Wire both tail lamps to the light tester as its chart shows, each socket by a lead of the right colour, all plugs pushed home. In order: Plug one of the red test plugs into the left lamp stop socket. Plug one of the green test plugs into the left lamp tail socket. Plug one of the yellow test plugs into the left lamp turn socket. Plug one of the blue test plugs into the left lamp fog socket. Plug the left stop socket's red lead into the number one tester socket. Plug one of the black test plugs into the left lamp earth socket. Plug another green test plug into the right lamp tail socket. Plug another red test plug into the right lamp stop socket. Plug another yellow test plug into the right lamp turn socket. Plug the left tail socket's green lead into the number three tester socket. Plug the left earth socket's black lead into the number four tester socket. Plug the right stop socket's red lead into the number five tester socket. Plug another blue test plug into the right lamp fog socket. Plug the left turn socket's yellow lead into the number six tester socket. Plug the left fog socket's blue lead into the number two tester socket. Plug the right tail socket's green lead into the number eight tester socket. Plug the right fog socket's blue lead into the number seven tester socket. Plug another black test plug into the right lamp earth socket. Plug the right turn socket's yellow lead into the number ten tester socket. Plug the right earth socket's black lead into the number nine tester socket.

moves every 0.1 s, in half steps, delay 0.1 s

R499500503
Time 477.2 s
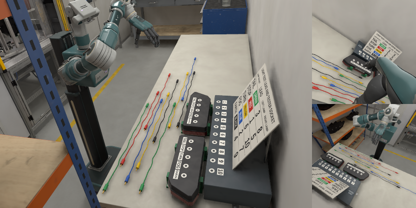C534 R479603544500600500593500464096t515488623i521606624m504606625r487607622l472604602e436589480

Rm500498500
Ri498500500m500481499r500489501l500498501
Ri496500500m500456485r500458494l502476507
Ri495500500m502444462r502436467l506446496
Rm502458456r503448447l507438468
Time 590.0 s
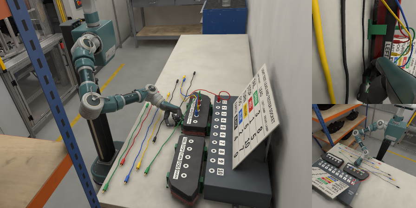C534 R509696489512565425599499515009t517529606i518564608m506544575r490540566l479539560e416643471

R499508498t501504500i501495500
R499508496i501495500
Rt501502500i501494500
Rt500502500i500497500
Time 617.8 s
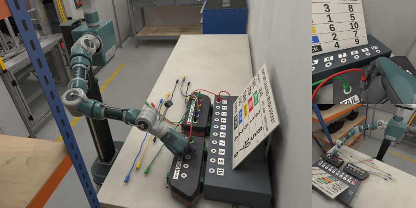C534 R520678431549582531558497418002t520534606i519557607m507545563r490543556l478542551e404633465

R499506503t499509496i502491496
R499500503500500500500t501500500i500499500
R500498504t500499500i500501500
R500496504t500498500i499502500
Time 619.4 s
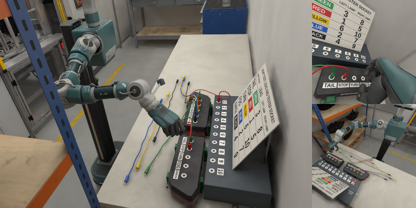C534 R501656427513599492577485438011t517528606i518566608m507544574r490541565l479539559e393617461

R415554508455478533500r500499501
R413562509457478532500
R412566507457480532500
R414566506455480533500
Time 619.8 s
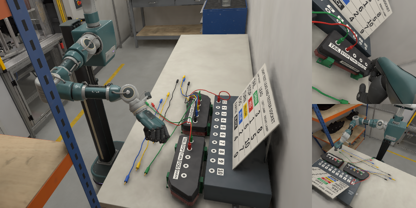C534 R485667427496593464588486454011t517528606i518566608m507544574r490540566l479539559e384610461

R414566506455480533500
R421570506457482532500
R443574503463484526500
R470572506473486519500
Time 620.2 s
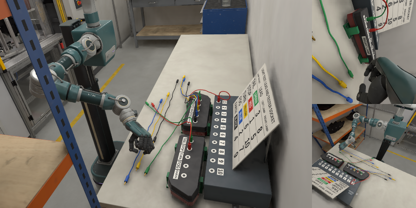C534 R466683427482572433596496471011t517528606i518566608m507544574r490540566l479539559e379606462

R487546505485492512500
R495516504493498505500
R498498501
hold
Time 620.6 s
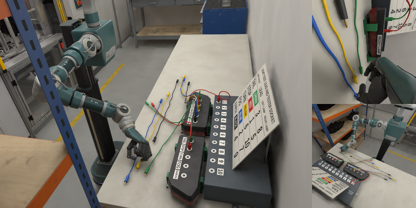C534 R465689427481566427597499474011t517528606i518566608m507544574r490540566l479539559e380610462

R498496501504500499500
R497490497526500494500
R494482491547502488500
R496476489556502484500
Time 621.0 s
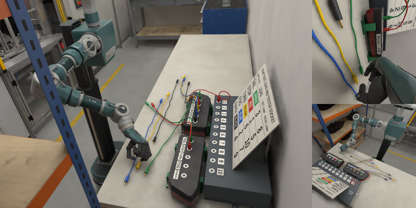C534 R464688426483575436597500474011t517528606i518566608m507544574r490540566l479539559e379607462

R496478489556500484500
R498482490548500485500e485472506
R497488493541500488500e493488503
R497492493537500490500
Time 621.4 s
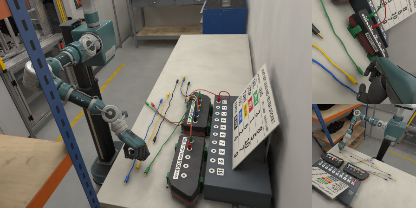C534 R464685425492594468597500474011t517528606i518566608m507544574r490540566l479539559e375597463

R496492491535500490500
R497498493533500491500
R499502496535500490500
R499504498537500490500
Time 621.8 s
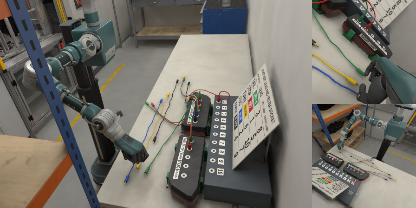C534 R464685423499600495596500474011t517528606i518566608m507544574r490540566l479539559e375598463

R499508496544500487500
R498512494552500486500
R500518496554500483500
R501524497550500484500
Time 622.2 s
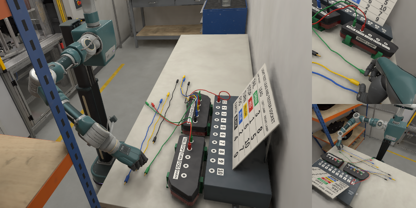C534 R464687422507596525596500473011t517528606i518566608m507544574r490540566l479539559e378604462

R500520500532500489500
R499508503513500495500
hold
hold
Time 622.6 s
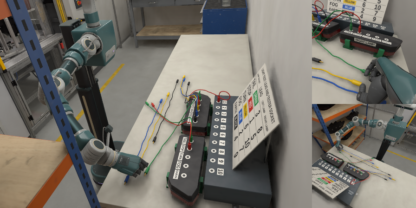C534 R464691422513589544596499473011t517528606i518566608m507544574r490540566l479539559e384614461

R502490510476500510500
R504482516452500515500
R503476518446500515500
R500480517448500514500
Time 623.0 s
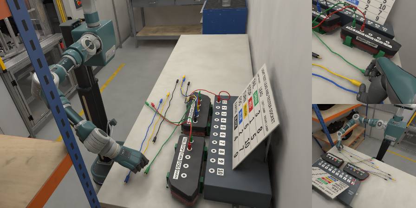C534 R464688424505598519596500473011t517528606i518566608m507544574r490540566l479539559e378604462

R503482514453500512500
R503486514459500510500
R501488513465500510500e501474502
R501488513465498510500e507472501
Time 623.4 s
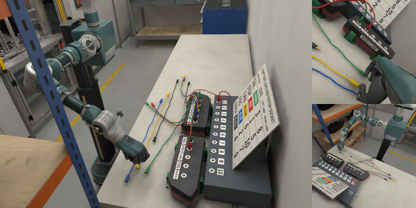C534 R465686425498600491596499473011t517528606i518566608m507544574r490540566l479539559e375598463

R501492513465498510500e504486500
R499494513463500510500
R499494509462500508500
R497504510455500511500
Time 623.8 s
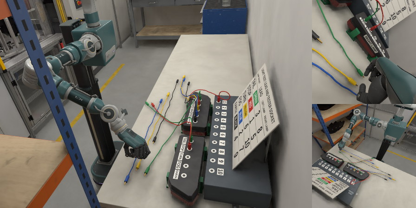C534 R464684426491594467597500474011t517528606i518566608m507544574r490540566l479539559e375595463

R499514509445500513500
R502524510443500514500
R503532507448500514500
R502524506465500510500
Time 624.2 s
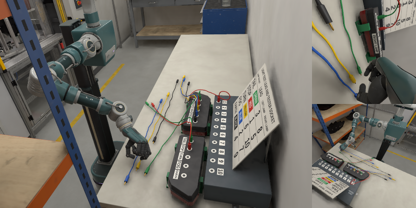C534 R465688426482571432597500474011t517528606i518566608m507544574r490540566l479539559e379607462

hold
hold
hold
hold
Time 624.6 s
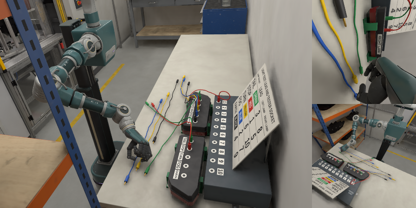C534 R465689426481566428597500474011t517528606i518566608m507544574r490540566l479539559e380610462

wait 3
R497498503
R496500501
hold
hold
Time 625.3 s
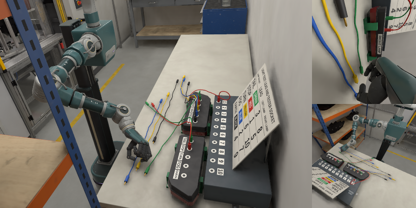C534 R464689426481567428597500474011t517528606i518566608m507544574r490540566l479539559e380610462

hold
Re500498500
hold
R497500503e500500500
Re499502498
